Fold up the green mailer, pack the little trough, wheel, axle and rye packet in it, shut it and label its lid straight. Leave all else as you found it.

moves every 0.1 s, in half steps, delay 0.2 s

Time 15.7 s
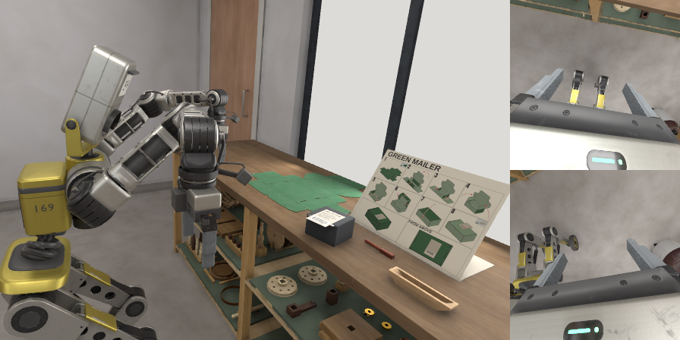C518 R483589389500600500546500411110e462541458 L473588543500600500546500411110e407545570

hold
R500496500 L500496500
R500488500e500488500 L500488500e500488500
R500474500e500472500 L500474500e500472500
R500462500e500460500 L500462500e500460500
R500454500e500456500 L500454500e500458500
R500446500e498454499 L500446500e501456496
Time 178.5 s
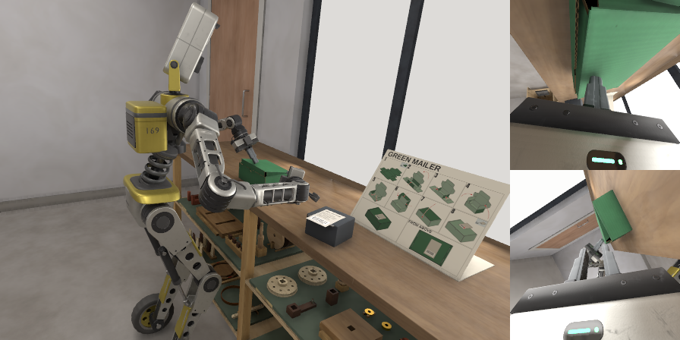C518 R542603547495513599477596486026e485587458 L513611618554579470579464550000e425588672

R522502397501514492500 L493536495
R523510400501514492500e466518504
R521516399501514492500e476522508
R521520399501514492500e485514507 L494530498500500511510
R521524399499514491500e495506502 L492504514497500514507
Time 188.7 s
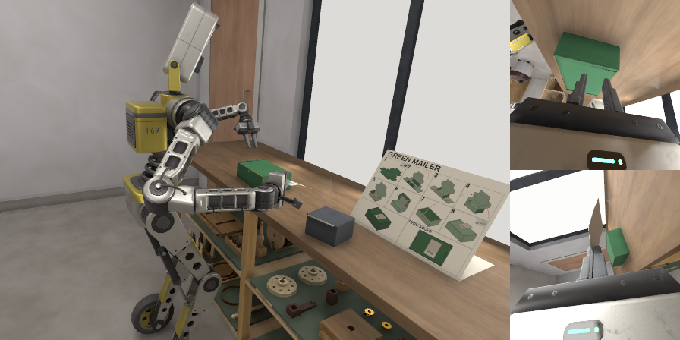C518 R537599526540507591497600494000e444593460 L507603658529582450586500550029e422577680

R476502598500504500500
R478502597500504500500
R478502597500504500500e550490481
R479502590500504500500e573480470
R482502576e597466464
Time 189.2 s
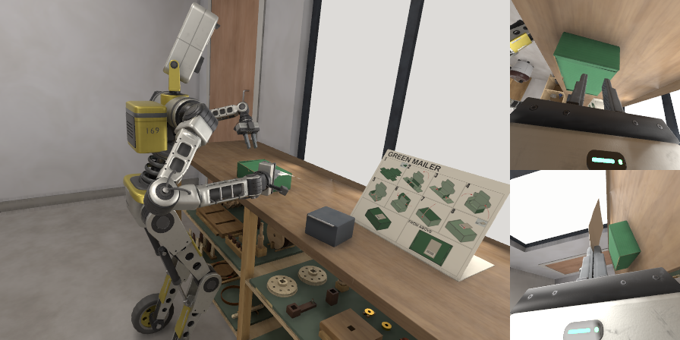C518 R531599550543507590497600494000e446594460 L507603658529582450586500550029e422577680

R483500566500502500500e631446464
R484500565500502500500e651442480
R484500565500502500500e638468509
R487506563497504501500e603506533
R485504567498506499500e569540550 Le497494503
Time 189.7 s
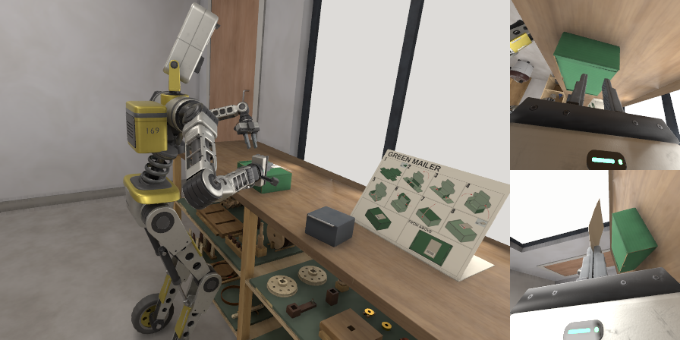C518 R526598570546506589497600495000e476584453 L507603658529582450586500550029e422577680

R482502576498504499500e547566567
R477502588498502499500
R475502593500502500500
R476500598499504502500
R475500600
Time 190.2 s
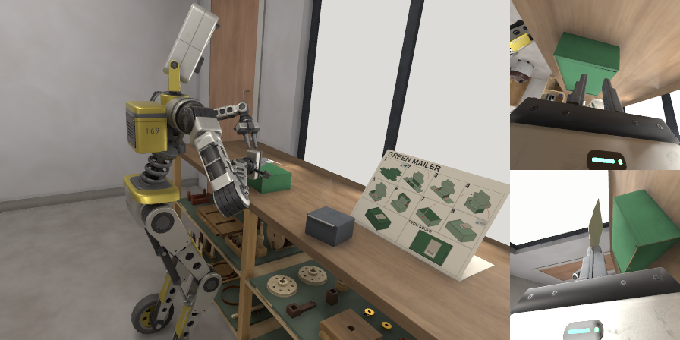C518 R521599591550506587497600494000e494596468 L507603658529582450586500550029e421576680

R474506597500502500500
R476522591500504500500
R480532576500504500500
R488522543
hold
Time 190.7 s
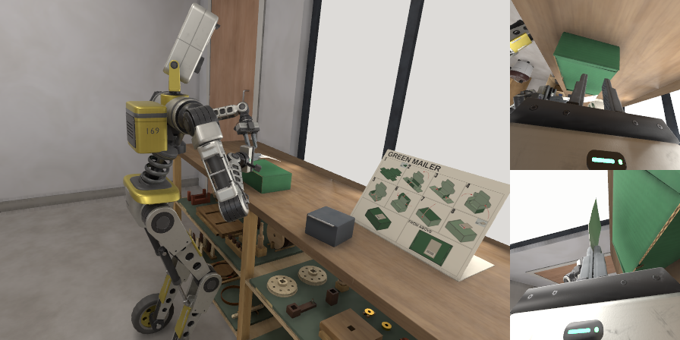C518 R514602616553507585496600494000e494614497 L507603658529582450586500550029e421576680

hold
hold
R502500501
hold
R500508500 L511504483
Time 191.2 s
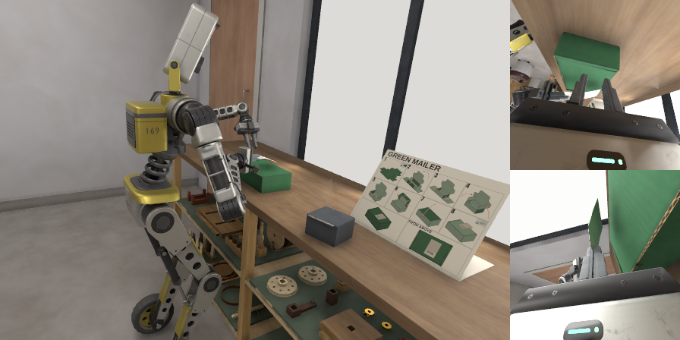C518 R513604619553507584496600494000e492617503 L507603658529582450586500550029e421576680

R498522499 L525508458
R498528499 L534512440
R500524500 L537512437
R498520499496498505500 L536512439
R496522499492498514500 L535510441
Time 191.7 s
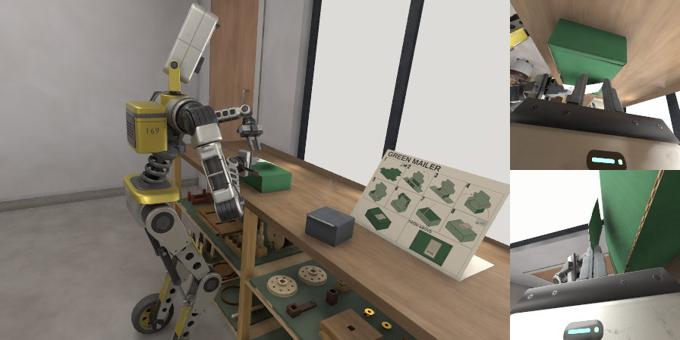C518 R513608619553507584496600494000e490618502 L512605649528582450586500550029e426578678

R496522499488500519500 L534512440
R496520499488500521500 L534516438
R496514499490500515500 L535520441497500503500
R497508497495500509500 L533522442496502505500
R498504499 L524516460
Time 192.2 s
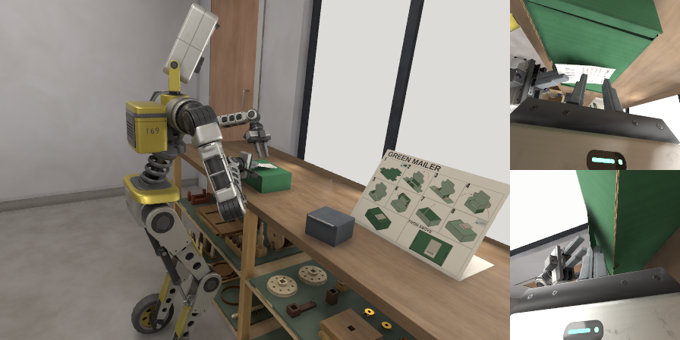C518 R512614619550522583482597485000e493617503 L523610631528582450587502550029e438581670

hold
L500502500500498500500
hold
L500500500
hold
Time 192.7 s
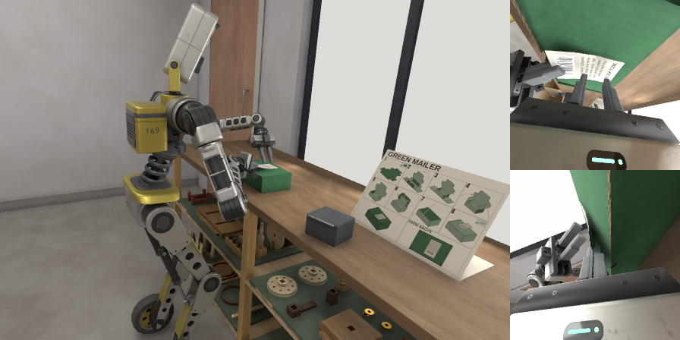C518 R512615619550523583480597485000e493616503 L526612626526582449587503550029e442582667

hold
hold
R502498501
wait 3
L500512500499500502500
L500526500499500504500
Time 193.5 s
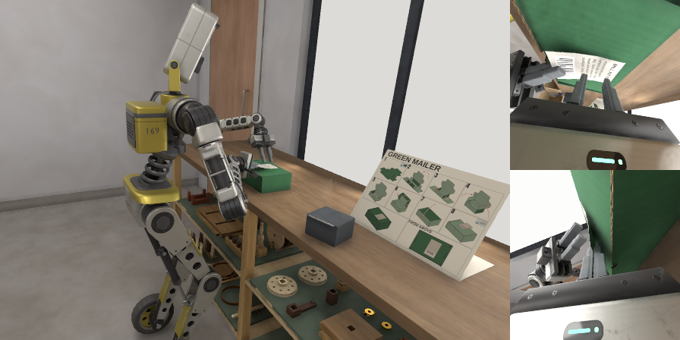C518 R512614619550523583480597485000e493616503 L526612626526582449587503550029e442582667

L500526500
L500516500501500498500
L500512500508500486500
R500496500500500500510 L500512500515500478500e471506515
R500490500502500501508 L500512500511500483500
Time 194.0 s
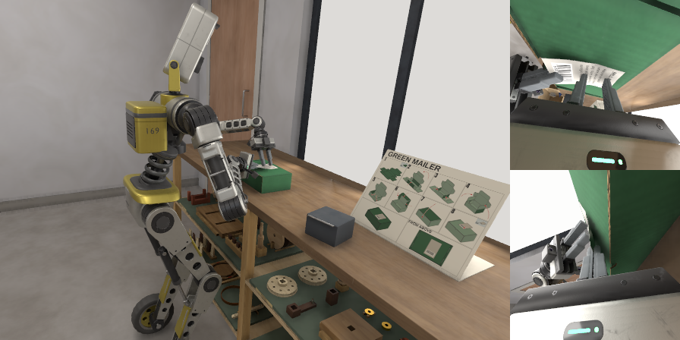C518 R512615619550524583480597484000e493616503 L526616626527581449587503550029e442584667

R500486500503500499514
R500494500 L502508501503500499500
R500496500
R496498499
R489498494e487506495
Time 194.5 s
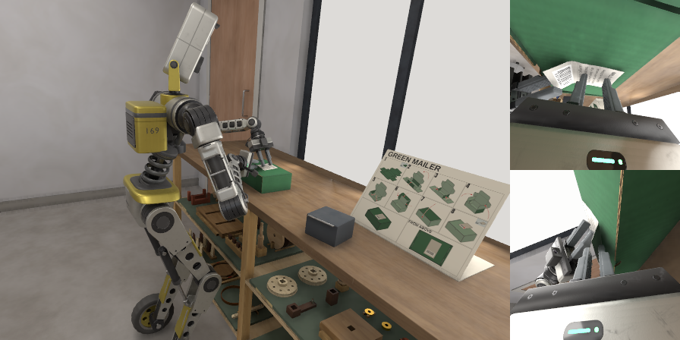C518 R512613619550523583480597485014e493616503 L526616626535581453587492549029e438585669

R479498488
R473496481 L502506501
R480496473501500498500 L502498501
R496494466501502496500 L499488497
R513488460501502496500 L486482491
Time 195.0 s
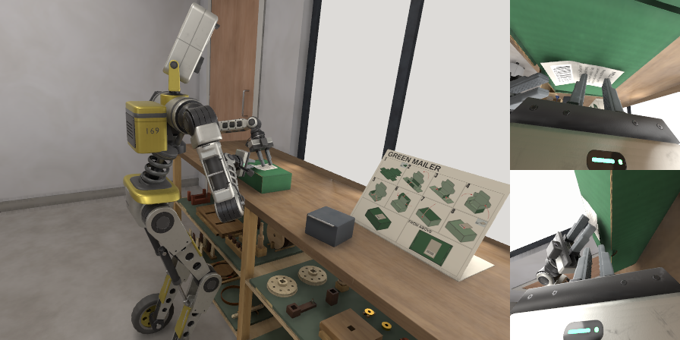C518 R507612615550523583480597485014e490617501 L526616626534582453587492549029e438585669

R525482456503498497509 L472484485
R534480449505486498500 L463498479501500498500
R540478445504476500508 L461510479501500496500
R542476441504470500500e566388405 L474518484
R540476440506470500508e558374411 L491522495
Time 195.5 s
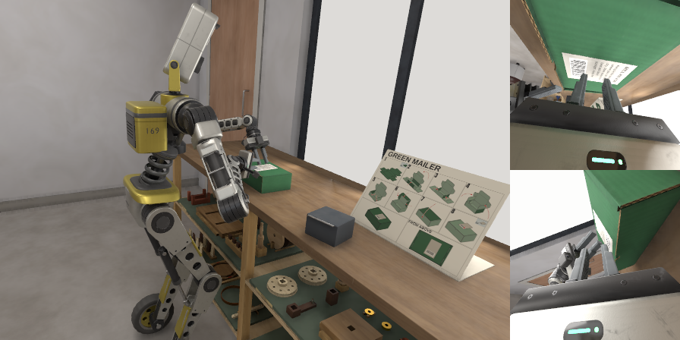C518 R513608603546520587484598486032e494610487 L520614622536581454586490550029e435585671

R542476439506470502500e535378424 L500516500
R538478444504472501500e508404439
R522488465502482501500
R507498488
hold
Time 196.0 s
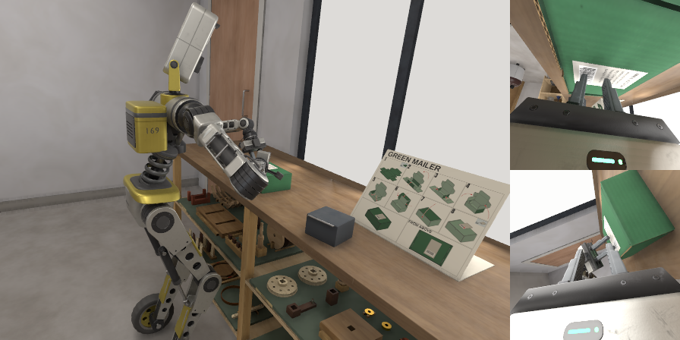C518 R524601588521516596487598486040e506580465 L517616621536581454586489550029e431587671

R501500503500500500500
hold
hold
L492474514
L484442530501498503500
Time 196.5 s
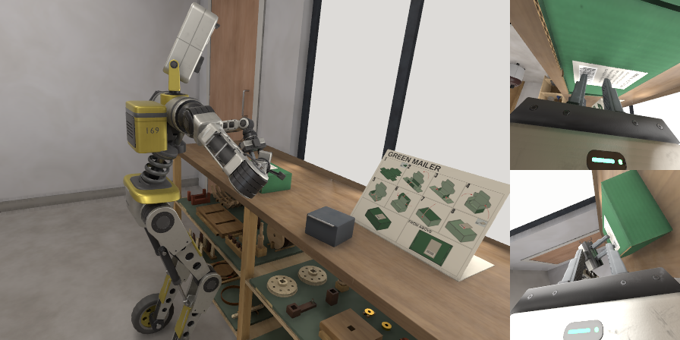C518 R524601587520516597487598487040e505579464 L517616621536581454586490550029e431587671

R500500500 L471438553499498504500
L460458572495500507500
L454470583495502509500
L453472585495502509500
L452472582497500507500
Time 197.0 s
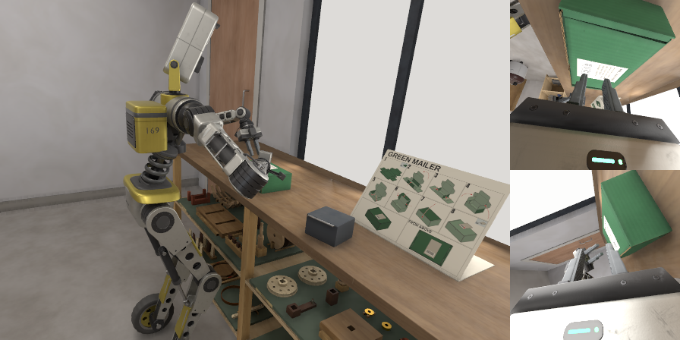C518 R524601587520516597487598486040e505579464 L510605634533582453586494550029e426581676

L456472577497500507500
L473482548
L492494516
hold
hold
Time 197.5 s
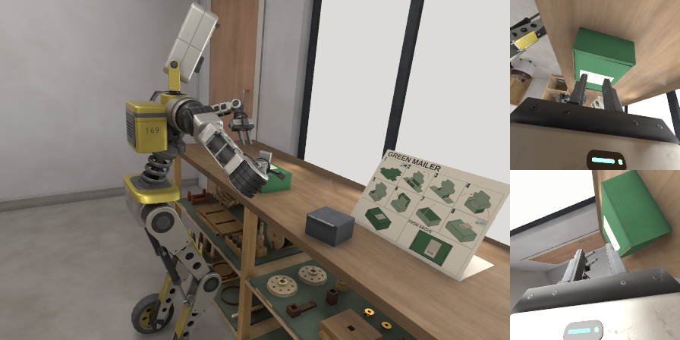C518 R524601588520516597487598486040e505579464 L500598652529582450587500550029e415575681

hold
hold
R509488478500500500510 L493490512500500500516
R515474454500500500520 L486480527500500500532
R515472448 L482474530
R516472453 L485476528
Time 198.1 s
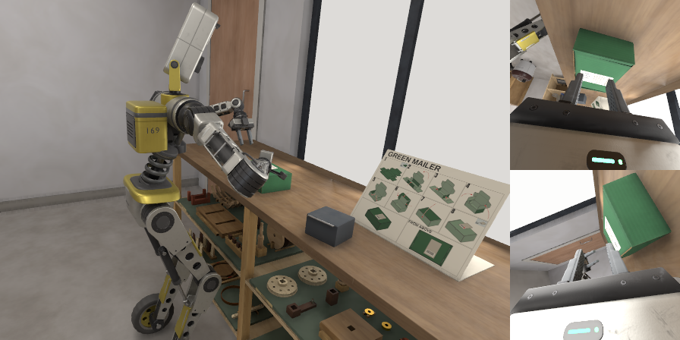C518 R525600584520516597487598486057e504577462 L499597653529582450587500550058e415575682

R516476457 L486482525
R508486473 L492490514
L497496503
hold
L500500500
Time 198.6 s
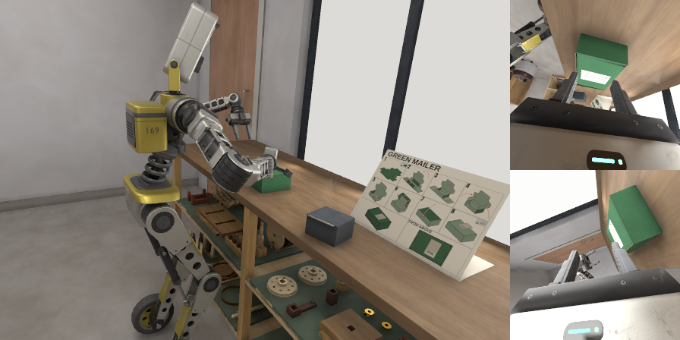C518 R528594574520516597486598486060e494571454 L496592659529582450587500550061e412572683

hold
hold
hold
hold
hold
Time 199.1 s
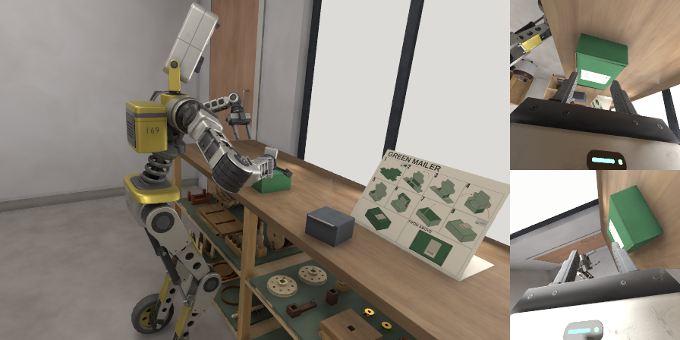C518 R528594574520516597487598486060e494571454 L496592659529582450587500550061e412572683

hold
hold
hold
hold
hold
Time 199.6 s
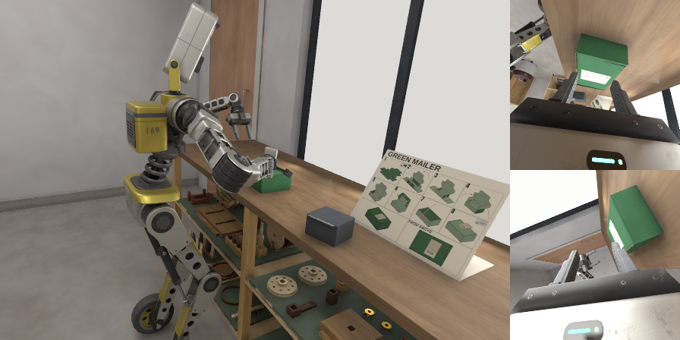C518 R528594574520516597487598486060e494571454 L496592659529582450587500550061e412572683

done
